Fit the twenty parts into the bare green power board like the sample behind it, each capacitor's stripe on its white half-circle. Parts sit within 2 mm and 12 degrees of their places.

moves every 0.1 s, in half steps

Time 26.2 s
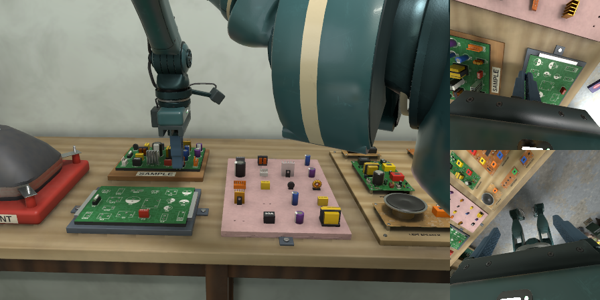C521 R619506364500600499583500444110e668462308 L474583433500600500495500400004e472474381

L422534462
L452538476
L477532490
L491518498
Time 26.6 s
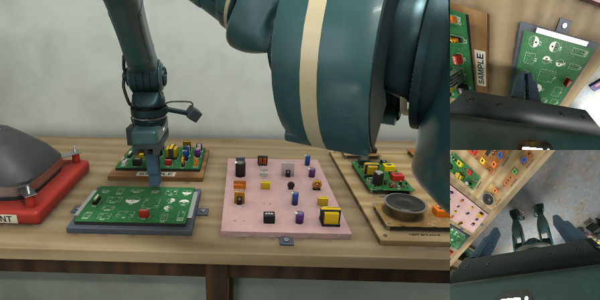C521 R619506364500600499583500444110e668462308 L465590428500600499495499400004e467478379

hold
hold
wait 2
L500502500
L500506500
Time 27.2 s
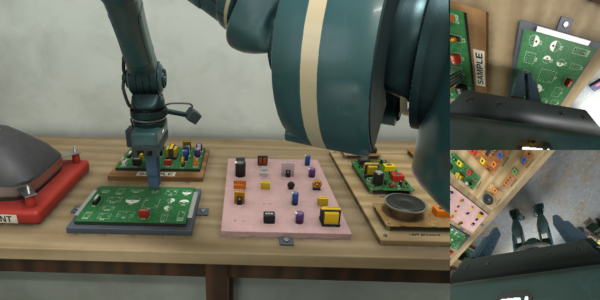C521 R619506364500600499583500444110e668462308 L465591428500600500495500400004e467479379

L501508501
L501506501
L500506500
L500508500
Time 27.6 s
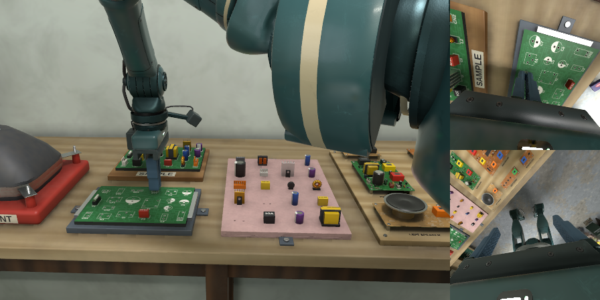C521 R619506364500600499583500444110e668462308 L465592428500600500495500400004e467480379

L500508500
L500506500
hold
hold
L500500500500500500510
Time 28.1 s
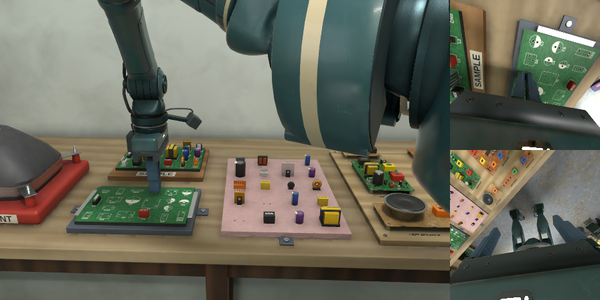C521 R619506364500600499583500444110e668462308 L465593428500600500495500400004e467481380

L500500500500500500508
hold
hold
hold
hold
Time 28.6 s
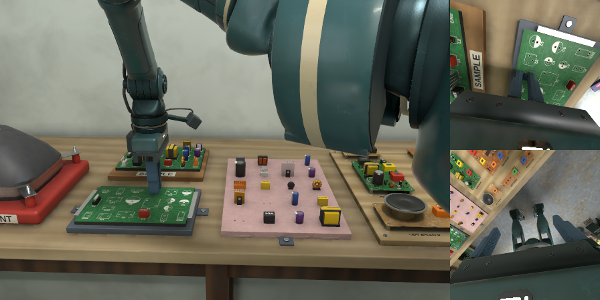C521 R619506364500600499583500444110e668462308 L465593428500600500495499400012e467481380

L500484500
L503464500
L514438499e516454485
L534426501500500500505e526444483
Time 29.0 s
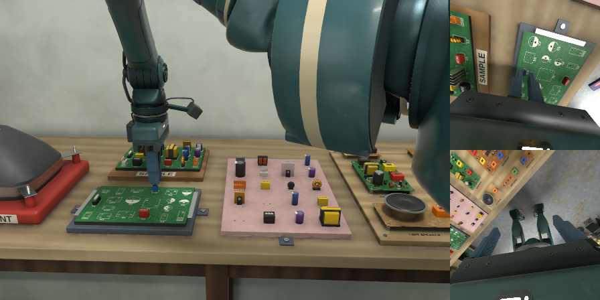C521 R619506364500600499583500444110e668462308 L465588428500600500495500400012e468475378

L573448506e533454500
L611482508e541472523
L628498510e549482539
L631500510e556486542
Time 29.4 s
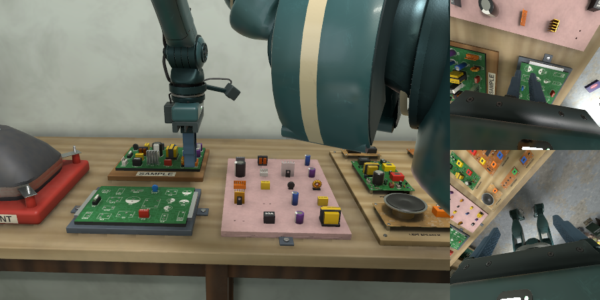C521 R619506364500600499583500444110e668462308 L487579430499600500495500400017e477468381

L631500510e562488545
L629502509
L631504510e555506544
L628510510e543522544
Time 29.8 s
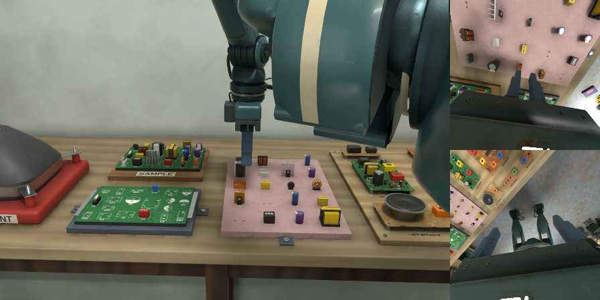C521 R619506364500600499583500444110e668462308 L515580432499600500495500400017e491466391

L612526510e538536548
L588540510e538542548
L554542506e522542536
L526536504e504536522
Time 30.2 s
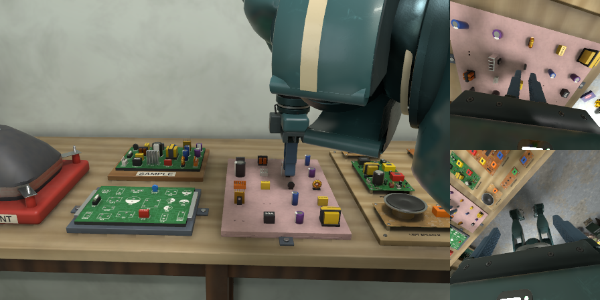C521 R619506364500600499583500444110e668462308 L534586434499600500495500400017e499474401

L506520503e496522510
L500506503
hold
hold
hold
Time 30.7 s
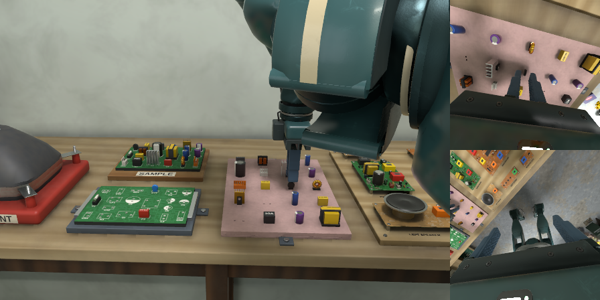C521 R619506364500600499583500444110e668462308 L536589434500600500495500400017e499477402

L500510500
L500520500
L500526500
L500524500
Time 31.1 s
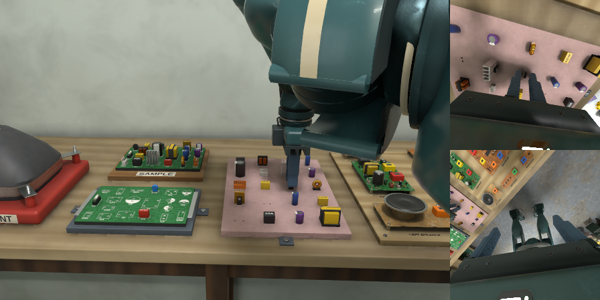C521 R619506364500600499583500444110e668462308 L536593434500600500495500400017e500479403

L500516500
L499506501500500500483
hold
hold
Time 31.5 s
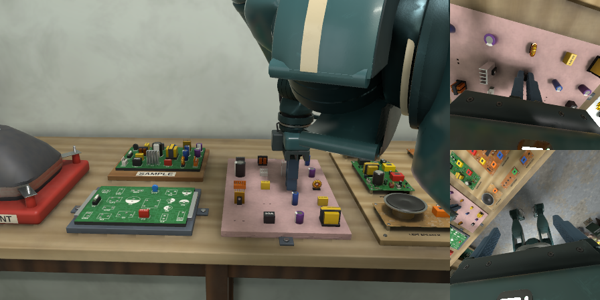C521 R619506364500600499583500444110e668462308 L535595434500600500495500400005e501480404

L500500500
hold
hold
L500490500
L496478499
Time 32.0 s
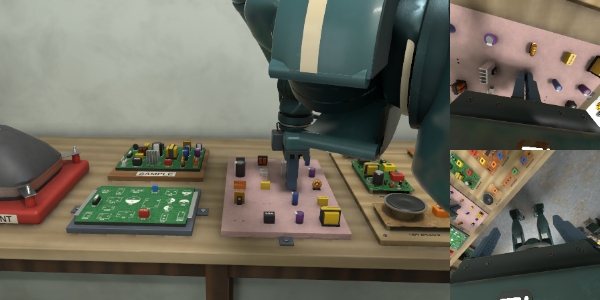C521 R619506364500600499583500444110e668462308 L535594434500600500495500400004e500480404

L477460498
L450450498
L418458496e428480451
L392474494e424490447
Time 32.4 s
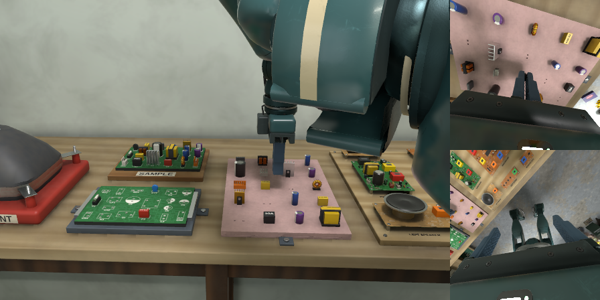C521 R619506364500600499583500444110e668462308 L525585434500600500495500400004e489476396

L381488495e425498446
L376498494e436502448
L376502494e449500452
L375500495e459498455
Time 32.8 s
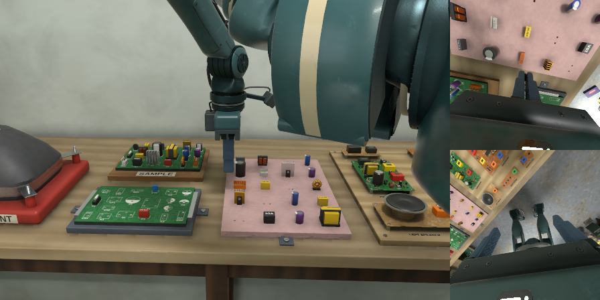C521 R619506364500600499583500444110e668462308 L499584432501600500495500400004e474476385

L374500494e465500461
L374500494e470504465
L375500495e471508469
L376500494e473514473
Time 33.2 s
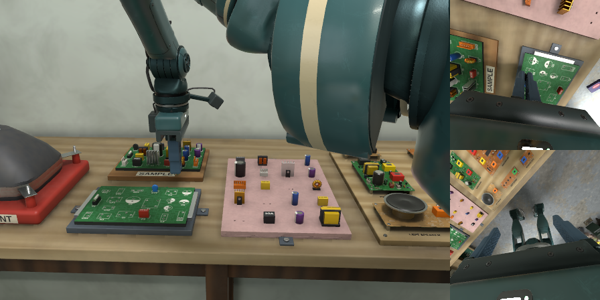C521 R619506364500600499583500444110e668462308 L476584431500600500495500400004e467477377

L376500494e476518479
L381504495
L394514496
L412526496
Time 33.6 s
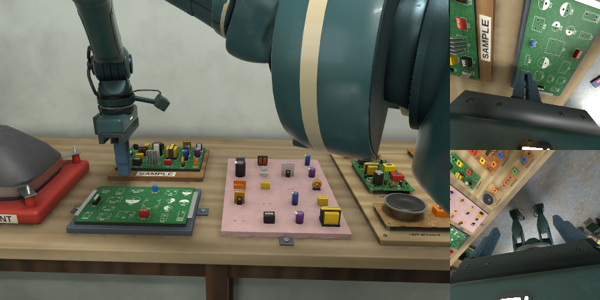C521 R619506364500600499583500444110e668462308 L447585429500600499495499400004e461483373

L443530497
L472528499
L490516499
hold
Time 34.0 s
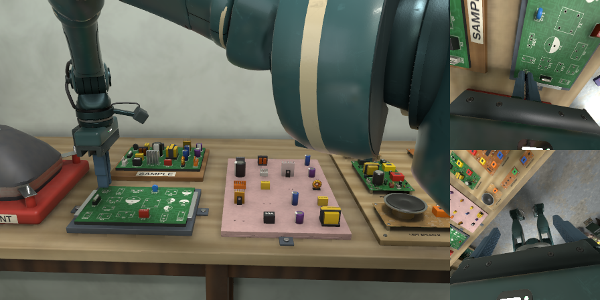C521 R619506364500600499583500444110e668462308 L439591429500600499495499400004e460489374

hold
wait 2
L501502501
L501506501
L501508501
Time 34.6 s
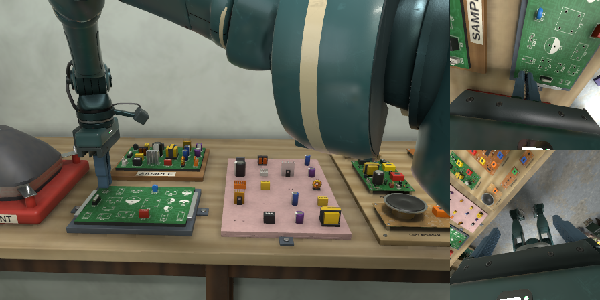C521 R619506364500600499583500444110e668462308 L439591429500600499495499400004e460489374

L500508500
L500508500
L500508500
L500506500
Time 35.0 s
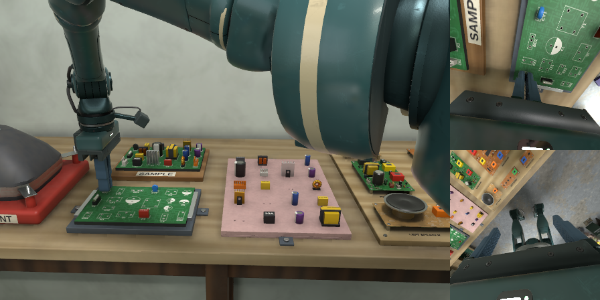C521 R619506364500600499583500444110e668462308 L439593429500600499495499400004e460490375

L500504500
hold
L500502500
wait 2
L500502500500500500510
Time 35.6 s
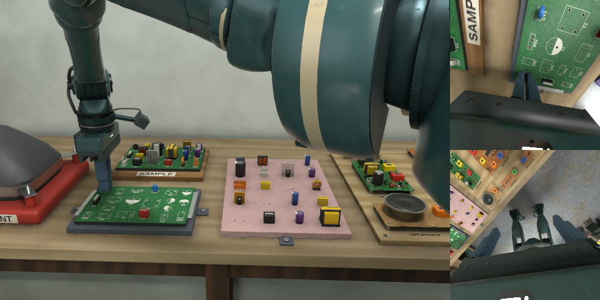C521 R619506364500600499583500444110e668462308 L439593429499600499495499400004e460490375

L500502500500500500508
hold
hold
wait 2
L500484500
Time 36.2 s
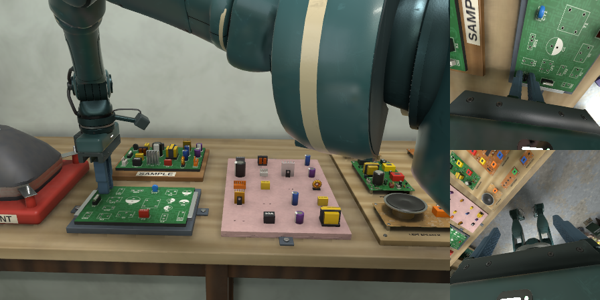C521 R619506364500600499583500444110e668462308 L439594429500600499495499400012e460491375

L501466501
L507438504e509458490
L520422510500502500505
L557442530
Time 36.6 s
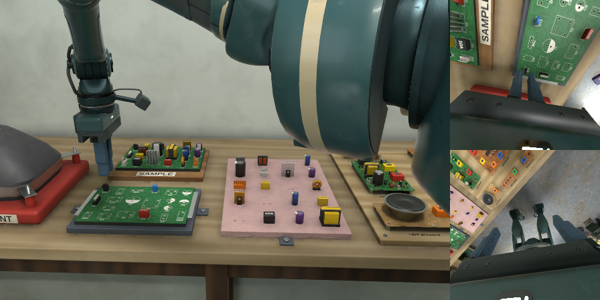C521 R619506364500600499583500444110e668462308 L441582430499600500494500400013e461483372

L595478550
L611498559
L612500561e519518541
L612500561e519526544
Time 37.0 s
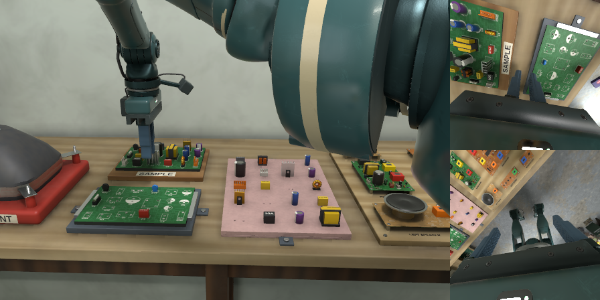C521 R619506364500600499583500444110e668462308 L460579441499600499494499400017e465483379

L611500559e516538544
L601500556e516542542
L589498551e523536543
L585498547e539514546
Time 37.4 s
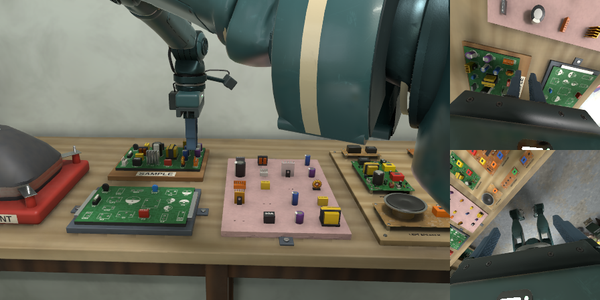C521 R619506364500600499583500444110e668462308 L485579454499600499494499400017e469491388

L585502547e558496552
L587506546e572488557
L584520544e581492557
L577538540e582506552
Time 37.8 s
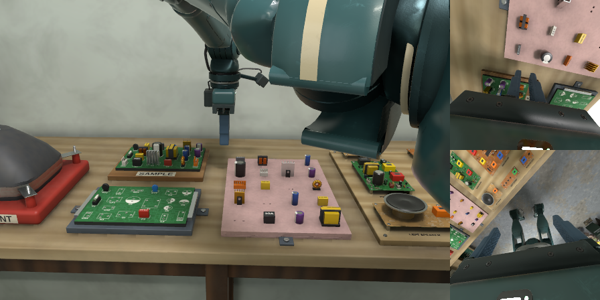C521 R619506364500600499583500444110e668462308 L502581463499600499495499400017e484490400

L558546531
L532542518
L510526507
L501510501
